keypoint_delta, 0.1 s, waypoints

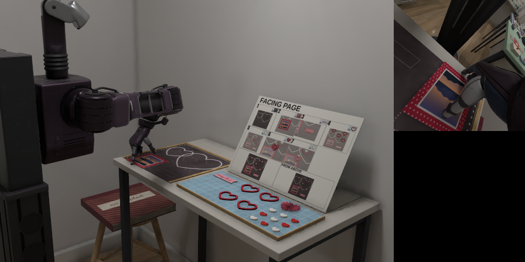R -196 543 1533, 19 97 15, -76 24 -60, 62, tips 13 -10 104, 14 93 102, 5 37 63, -8 34 55, -18 33 50. Base. Camera 564, 0 27 96, 100 -1 0

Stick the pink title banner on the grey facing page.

R505499504504498505498502499t500499500i499497501m500500500r500500500l501500499 B500500500
